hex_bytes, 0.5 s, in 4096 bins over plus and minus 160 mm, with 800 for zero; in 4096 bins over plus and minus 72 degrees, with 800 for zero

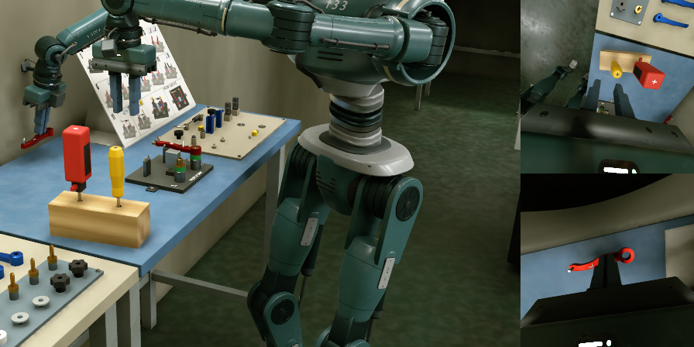R -528 669 1826, -21 98 7, 37 1 93, 3. L -235 459 1384, 1 100 0, -93 1 36, 25. Base. Camera 734, 2 39 92, 100 -4 0

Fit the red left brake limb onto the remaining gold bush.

5B77E44E07BD7D398AFFF800800800800800800C60800800800
